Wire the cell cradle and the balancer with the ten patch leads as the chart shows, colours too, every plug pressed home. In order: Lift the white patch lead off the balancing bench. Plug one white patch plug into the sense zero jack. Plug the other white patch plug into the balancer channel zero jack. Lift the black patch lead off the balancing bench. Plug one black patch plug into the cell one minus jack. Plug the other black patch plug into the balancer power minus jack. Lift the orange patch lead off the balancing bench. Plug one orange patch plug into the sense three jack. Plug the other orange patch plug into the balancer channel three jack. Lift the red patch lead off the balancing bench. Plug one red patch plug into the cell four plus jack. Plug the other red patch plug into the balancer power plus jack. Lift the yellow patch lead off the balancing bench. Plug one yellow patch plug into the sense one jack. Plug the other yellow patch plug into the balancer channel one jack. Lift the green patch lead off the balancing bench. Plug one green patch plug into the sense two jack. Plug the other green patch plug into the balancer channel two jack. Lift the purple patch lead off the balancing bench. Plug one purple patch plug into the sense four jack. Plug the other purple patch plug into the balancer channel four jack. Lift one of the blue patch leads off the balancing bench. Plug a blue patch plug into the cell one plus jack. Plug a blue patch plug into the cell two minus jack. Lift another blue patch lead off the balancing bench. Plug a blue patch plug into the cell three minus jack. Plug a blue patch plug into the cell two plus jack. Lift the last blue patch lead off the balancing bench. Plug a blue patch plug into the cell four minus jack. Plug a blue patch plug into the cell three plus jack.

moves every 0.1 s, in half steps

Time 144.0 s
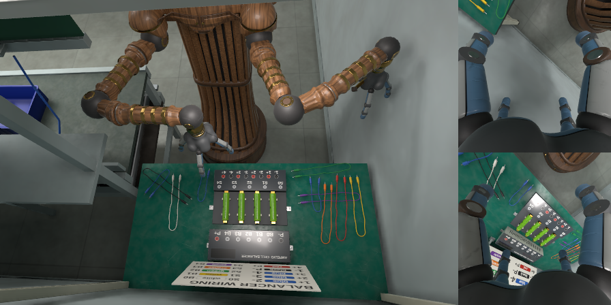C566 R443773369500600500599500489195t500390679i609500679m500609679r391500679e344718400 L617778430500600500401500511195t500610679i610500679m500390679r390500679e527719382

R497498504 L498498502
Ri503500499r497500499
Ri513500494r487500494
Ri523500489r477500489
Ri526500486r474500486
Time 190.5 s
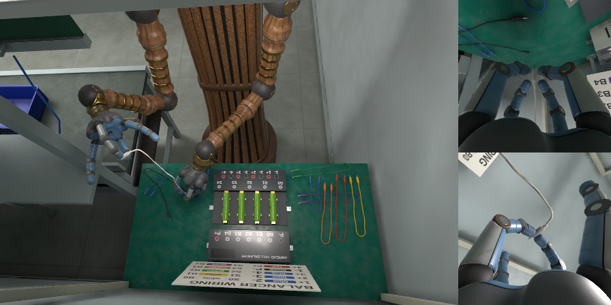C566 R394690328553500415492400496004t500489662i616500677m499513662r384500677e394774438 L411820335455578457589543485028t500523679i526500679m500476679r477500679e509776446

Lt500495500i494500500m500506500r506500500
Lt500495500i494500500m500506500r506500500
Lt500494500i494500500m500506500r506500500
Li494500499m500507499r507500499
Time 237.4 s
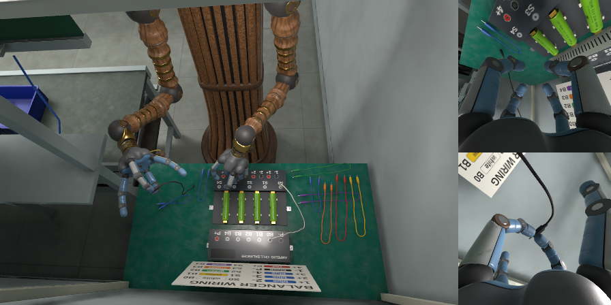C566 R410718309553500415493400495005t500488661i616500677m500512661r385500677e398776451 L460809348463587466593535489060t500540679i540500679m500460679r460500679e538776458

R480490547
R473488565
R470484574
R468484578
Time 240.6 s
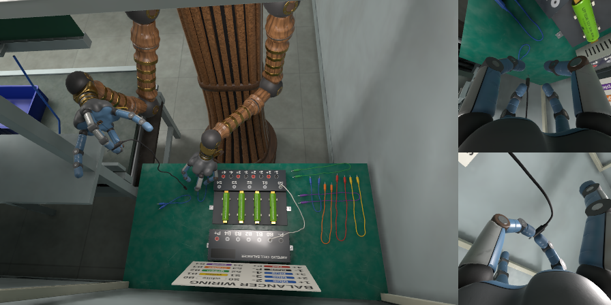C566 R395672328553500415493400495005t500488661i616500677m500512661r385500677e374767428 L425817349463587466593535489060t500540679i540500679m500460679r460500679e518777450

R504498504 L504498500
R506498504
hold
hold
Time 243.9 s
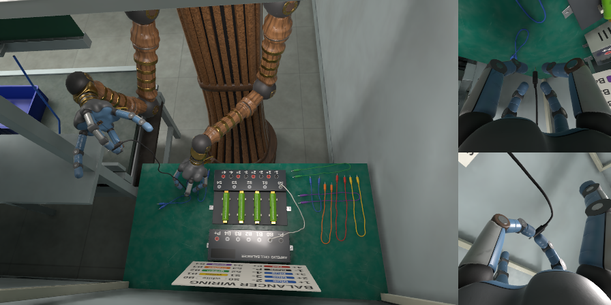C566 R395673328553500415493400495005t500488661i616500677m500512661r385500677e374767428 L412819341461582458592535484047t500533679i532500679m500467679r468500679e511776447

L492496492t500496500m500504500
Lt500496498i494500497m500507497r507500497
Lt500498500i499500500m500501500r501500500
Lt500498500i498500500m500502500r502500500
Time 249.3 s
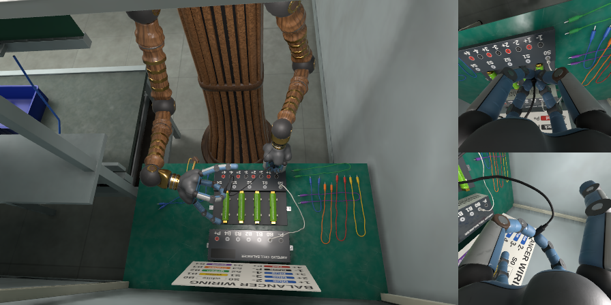C566 R468756314594527481508425434005t500488661i616500677m500512661r385500677e393770427 L519820363492598479585517550006t500512678i513500678m500486678r488501678e558771473

R564578497522476497500 L537564510504494498500e511494513
R558576497524474497500 L516572505502496498500e506496508
R556574499524474497500 L504574502
R552570499524476499500e504462426 L498566502
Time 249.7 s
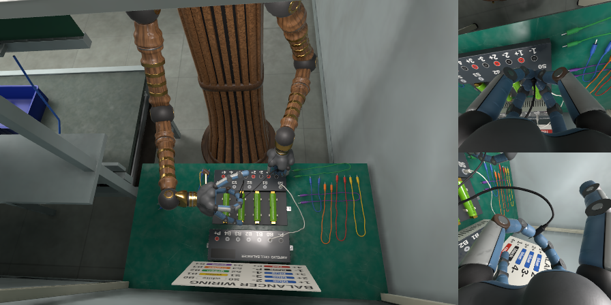C566 R482774314597524505520438424005t500488661i616500677m500512661r385500677e393765414 L522836363494598481584515552006t500512678i513500678m500486678r488501678e560770475

R546562498522478499500 L498550504
R536548498518482499500 L498526504
R526534501512486499500 L500506504
R512516501
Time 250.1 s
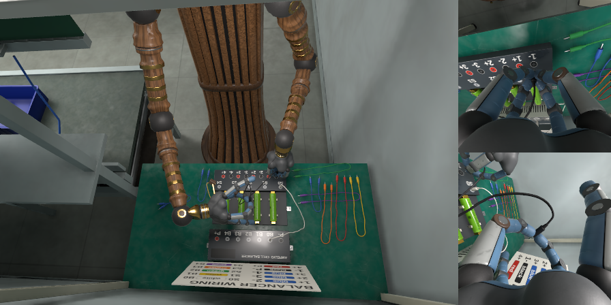C566 R489784313595521521529447421005t500488661i616500677m500512661r385500677e396756400 L522841363494598481584515552006t500512678i513500678m500486678r488501678e560770476

R500502502502500502500
Lt501485491r521497487
hold
hold
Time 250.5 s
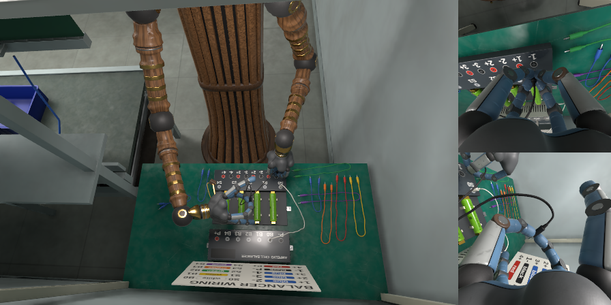C566 R489784313595521521529447420005t500488661i616500677m500512661r385500677e397756399 L522841363494598481584516552006t500512678i513500678m500486678r488500678e560770476

hold
R498498502 L496500502
R494498502 L494500502
hold
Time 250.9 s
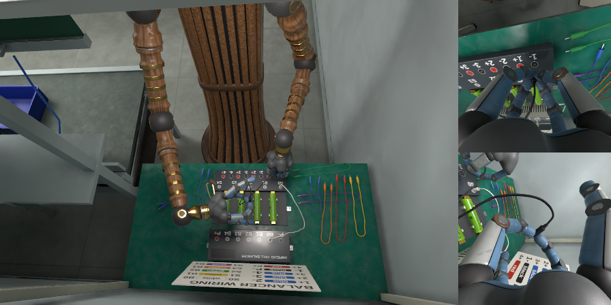C566 R489784313595522521529447420005t500488661i616500677m500512661r385500677e396756399 L522842363494598481584516552006t500512678i513500678m500486678r488500678e560770476

hold
hold
hold
L500508500
L500516500
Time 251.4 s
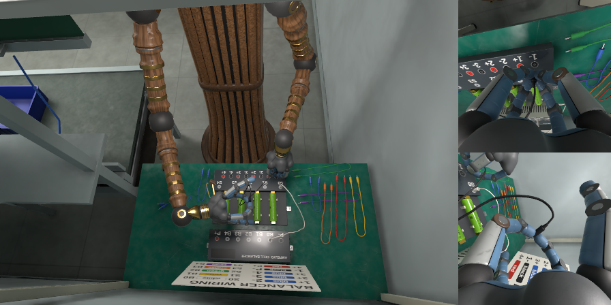C566 R489784313595522521529447420005t500488661i616500677m500512661r385500677e396756399 L522842363494598481584515552006t500512678i513500678m500486678r488500678e559770476

L498518500502500500500
L498514500
L498512500
L498508502
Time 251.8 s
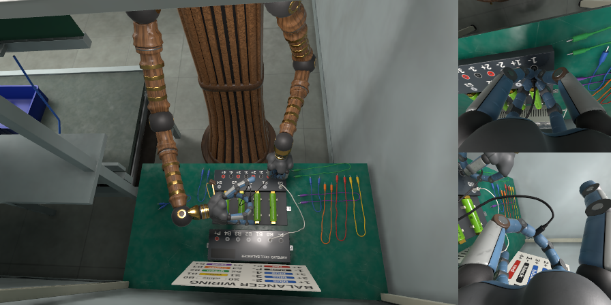C566 R489784313595522521529447420005t500488661i616500677m500512661r385500677e396756399 L522846363494598482584515552006t500512678i513500678m500486678r488500678e558770475

L498506502
L500506502
hold
hold
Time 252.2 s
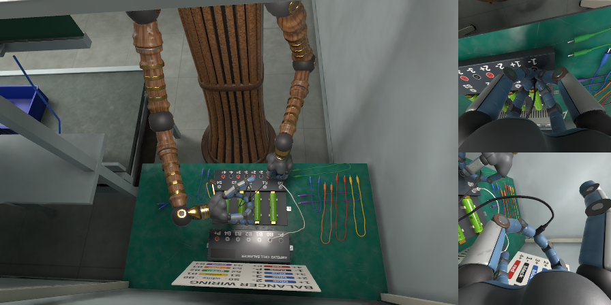C566 R489784313595522521529447420005t500488661i616500677m500512661r385500677e396756399 L522848363494598482584515552006t500512678i513500678m500486678r488500678e558770475

hold
L498506502t501482488i472500480m500526482r525497483
L498510502t501480487i469500477m500529480r528497480
L498512502t501480487m500530479r529498480
L498512502t501480487i468500477
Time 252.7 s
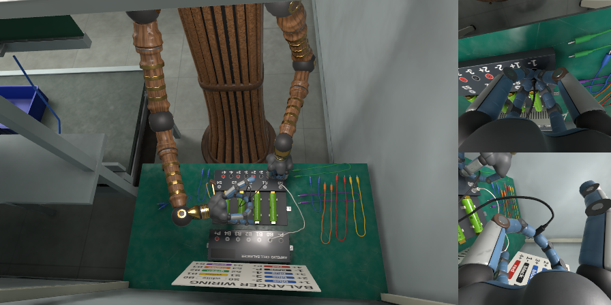C566 R489784313595522521529447420005t500488661i616500677m500512661r385500677e396756399 L522849363494598482584515552006t500511678i513500678m500486678r488500678e558770475

L500514502t501480487
L500516502
L498516502
hold
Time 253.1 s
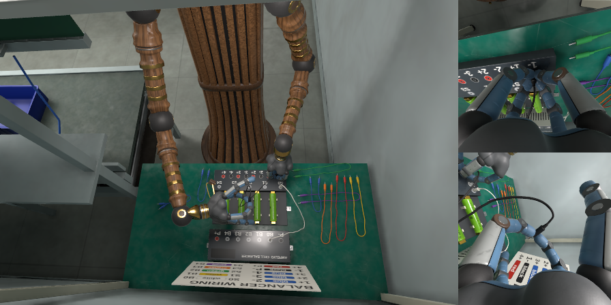C566 R489784313595522521529447420005t500488661i616500677m500512661r385500677e396756399 L522850363494598482584515552005t500511677i513500678m500486678r488500678e558770475

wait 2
Lt501483489i473500481m500526483r525498484
Lt500493496i488500493m500512494r511499494
Lt500501500i501500500m500500501r499500500
Lt500501500m500499500
Lt500502500i501500500m500499500r499500500
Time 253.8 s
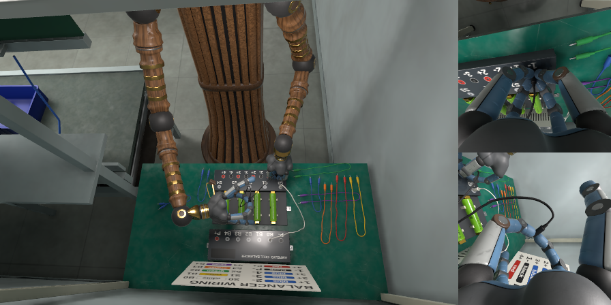C566 R489784313595522521529447420005t500488661i616500677m500512661r385500677e396756399 L522851363494598482584515552009t500513678i515500678m500484679r486500678e558771475

Lt500502500i502500500m500498499r499500500
Lt500505500i504500500m500496499r495500500
Lt500514501i512500501m500489500r488500500
Lt500517501i515500501r488500500
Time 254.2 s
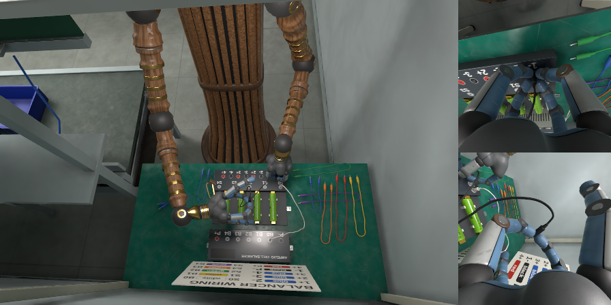C566 R489784313595522521529447420005t500488661i616500677m500512661r385500677e396756399 L522851363494598482584515552022t500519676i520500677m500478678r479500678e558771475

Lt500517502i516500501m500493501
Lt500513503i513500502
L502498502t500511503
L502494502t500503502i499500500m500504498r504500499
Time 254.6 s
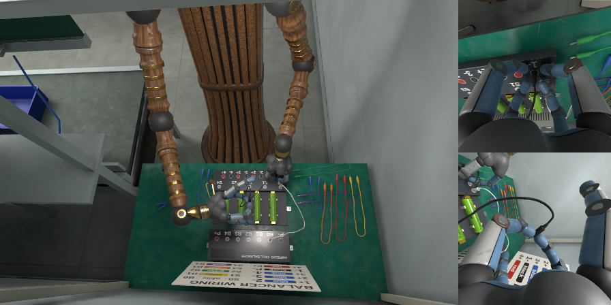C566 R489784313595522521529447420005t500488661i616500677m500512661r385500677e396756399 L522850363494598482584515552038t500531677i533500678m500473679r473500678e558771475

Rm500482486 L500492504t500491497i484500494m500516492r516500493
L500490502t500480491i472500485m500525485r525500485
L500480502t500481490i474500485m500523485r523500485
L498466502t500509505i513500507m500482507r482499507
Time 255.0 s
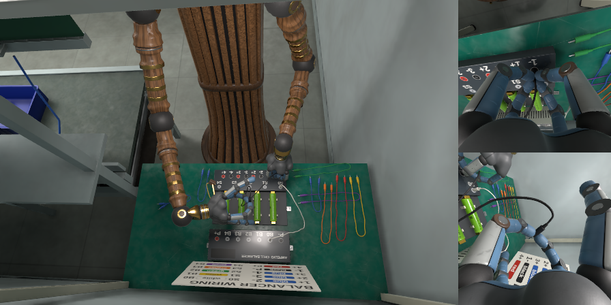C566 R489784313595522521529447420005t500488661i616500677m500512661r385500677e396756399 L522847363494598482584515552004t500514670i513500669m499491669r490501669e558771475

L501454510t500518509i522500511m501473511r473499511
L503444518i523500511m501472511r473499511e516494505
L508440536t500509502i512500503m500487503r487500503
L511434554t500498500i497500500m500503500r503500500
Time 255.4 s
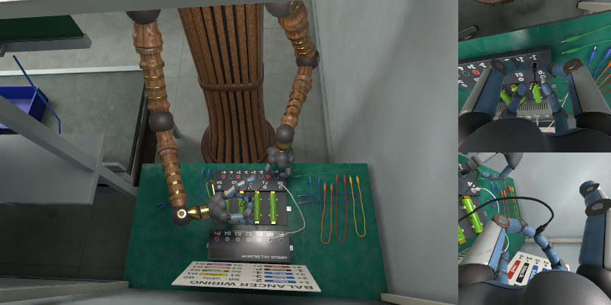C566 R489784313595521521529447420005t500488661i616500677m500512661r385500677e396756399 L523835368494598481584515552051t500534679i535500680m500463680r464500680e562768478

L509432550496506498500t500496499i493500498m500507498r507500498
L506436534490516497500t500489496i484500494m500516494r516500494
L498446502486524497500t500497500i496500499m500504499r504500499
L490458470482528497500t500496498i493500497m500507497r507500497
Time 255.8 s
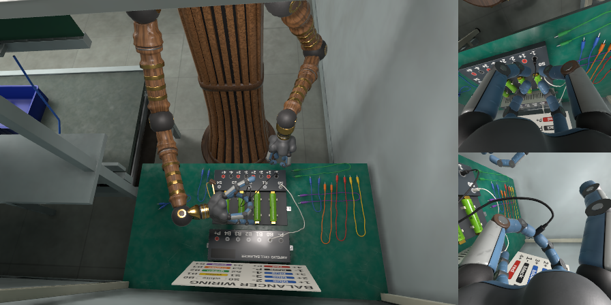C566 R489784313595522521529447420005t500488661i616500677m500512661r385500677e396756399 L524821372493596473591517539032t500526678i524500677m500475677r475500677e571763486

L490464454480528497500t500503502i504500503m500496503r496500503
L490464454480528497500t500498499i497500499m500503499r503500499e519494481
R506512504 L488464457480530497500t500491496i487500494m500513494r513500494
R516530503 L488464459478530497500t500501500i501500500m500500501r499500500
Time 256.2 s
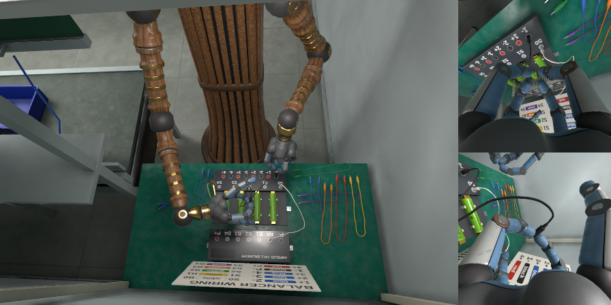C566 R490786313595521521529447420005t500488661i616500677m500512661r385500677e397756399 L521814361488592462597519514020t500521675i517500674m500481674r482500674e575762482

R528550503 L492464458478528497500t500498499i496500498m500505498r504500498
R534562500 L492464456478528497500t500506504i510500505m500491505r491500505
R534560500 L490466456478528497500
R524546501 L490466456478528495500m500494503
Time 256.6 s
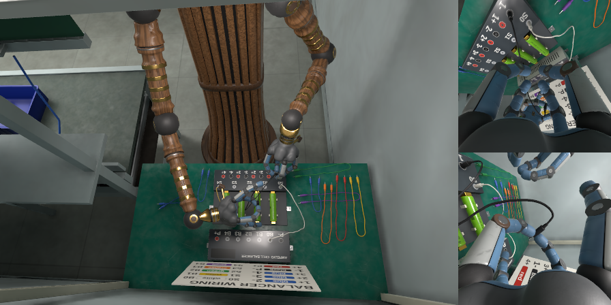C566 R498799312595521521529447420004t500488661i616500677m500512661r385500677e403752394 L519806350480585451598517489032t500526679i525500678m500475679r475500678e579761478

R512524503 L490464456478528497500
R502506504 L490462456478528497500
L490464456478528497500e530488468
R496498504 L490464456478530497500e534486466
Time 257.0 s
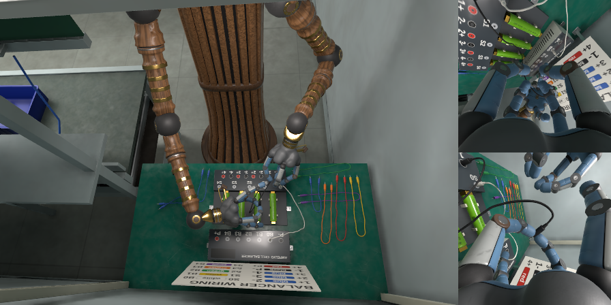C566 R499801313595521521529447420004t500488661i616500677m500512661r385500677e405752393 L517798339470577443593510465034t500527679i527500679m500474679r474500679e584759472

L492464456478530497500e532484464
L490464454478528497500e530482462
L480464457480526497500
L466464460482522497500
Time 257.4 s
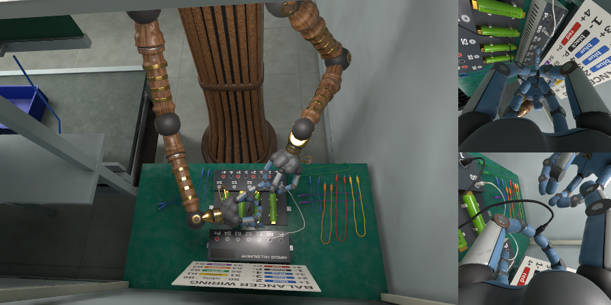C566 R499801313595522521529447420004t500488661i616500677m500512661r385500677e405752393 L513790328460569440584501445034t500527679i527500679m500474679r474500679e591755463

L454472470488514499500
L449482485
L464490496
hold
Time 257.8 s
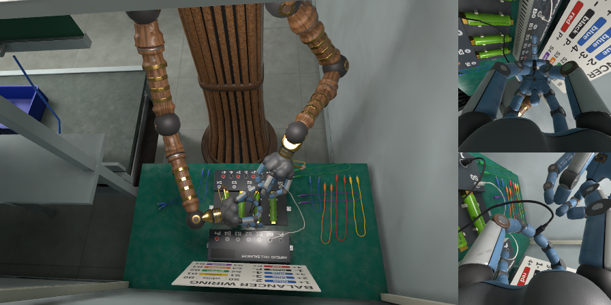C566 R498801312595522521529447420004t500488661i616500677m500512661r385500677e405752394 L504786325457567440581499442034t500527679i527500679m500474679r474500679e588757456

hold
L500498502
hold
hold
hold
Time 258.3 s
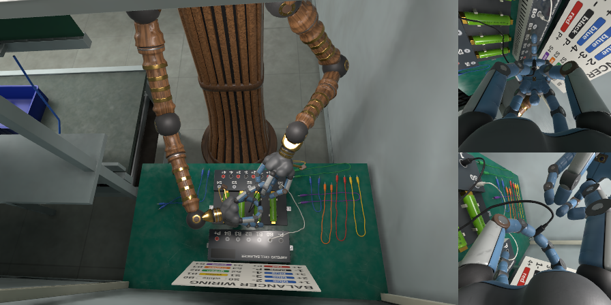C566 R499801313595522521529447420004t500488661i616500677m500512661r385500677e405752393 L505786325457567439581499442034t500527679i527500679m500474679r474500679e587757456

Le490508501
Le468520510
Le453530515
Le447532515
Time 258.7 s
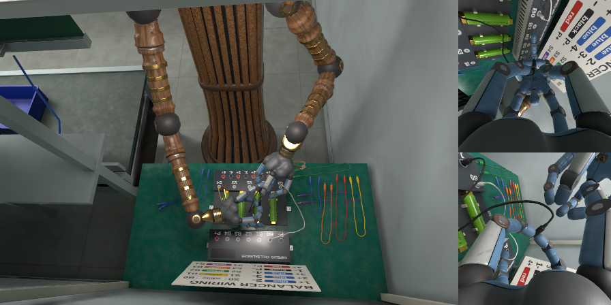C566 R499801313595522521529447420004t500488661i616500677m500512661r385500677e405752393 L505786325457567439581499442034t500527679i527500679m500474679r474500679e582761458

Le445532513
Le443530511
Le442528509
Le442526507
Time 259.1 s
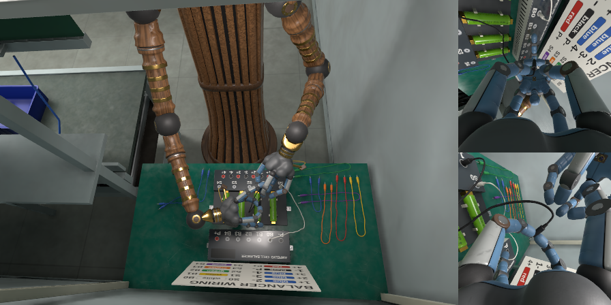C566 R499801313595522521529447420004t500488661i616500677m500512661r385500677e405752393 L505786325457567439581499442034t500527679i527500679m500474679r474500679e570767462

Le444524505
Le444522503
Le444518503
Le448516501
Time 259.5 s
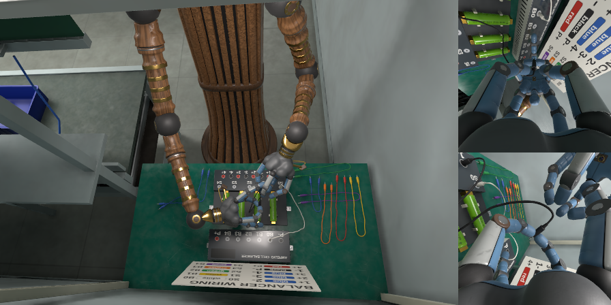C566 R499801313595522521529447420004t500488661i616500677m500512661r385500677e405752393 L505786325457567439581499442034t500527679i527500679m500474679r474500679e559771464

Le450516499
Le452514497
Le454512496
Le458510496
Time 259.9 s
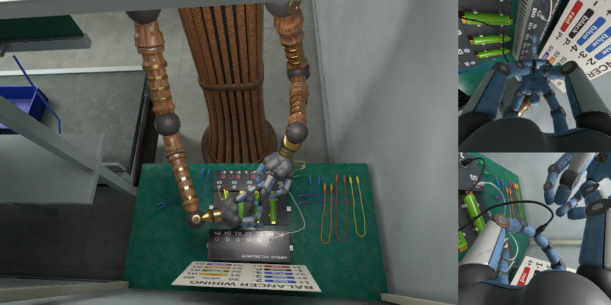C566 R499801313595522521529447420004t500488661i616500677m500512661r385500677e405752393 L505786325457567439581499442034t500527679i527500679m500474679r474500679e550774465

Le460510494
Le464508494
Le466508494
Le468506494
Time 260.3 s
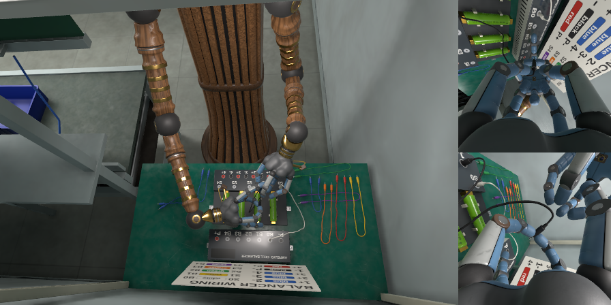C566 R499801313595522521529447420004t500488661i616500677m500512661r385500677e405752393 L505786325457567439581499442034t500527679i527500679m500474679r474500679e543775465

Le470504494
L498498502e472504493
Le474504493
hold
